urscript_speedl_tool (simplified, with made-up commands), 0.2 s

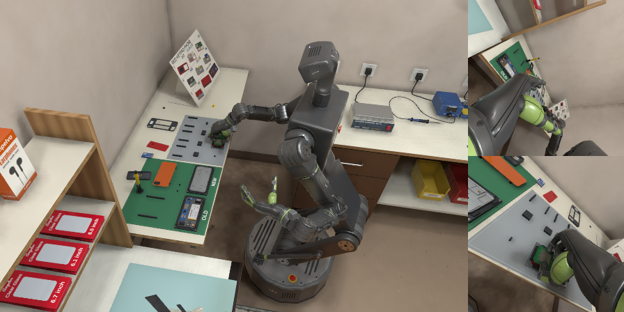R -53 1172 1297, -1 100 0, -99 -1 15, 12, tips 18 28 107, 17 65 108, 6 45 63, -10 42 56, -22 42 51. L 108 926 810, -19 -28 94, 94 -32 10, 96, tips 15 12 123, 21 -106 124, 4 -106 125, -13 -107 122, -28 -104 102. Base. Camera 1193, 1 70 71, 100 -2 0

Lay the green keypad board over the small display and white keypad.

right: speedl(in_tool([0.000, 0.000, 0.009, 0.00, 0.00, 0.00]), a=5)
right: rq_move(255)
right: set_thumb([0.000, 0.000, 0.000])
right: set_index([0.000, 0.000, 0.000])
right: set_middle([0.000, 0.000, 0.000])
right: set_ring([0.000, 0.000, 0.000])
right: set_little([0.000, 0.000, 0.000])
left: speedl(in_tool([0.000, 0.000, 0.000, 0.00, 0.00, 0.00]), a=5)
left: rq_move(0)
left: set_thumb([0.000, 0.000, 0.000])
left: set_index([0.000, 0.000, 0.000])
left: set_middle([0.000, 0.000, 0.000])
left: set_ring([0.000, 0.000, 0.000])
left: set_little([0.000, 0.000, 0.000])
set_base([0.000, 0.000, 0.00])
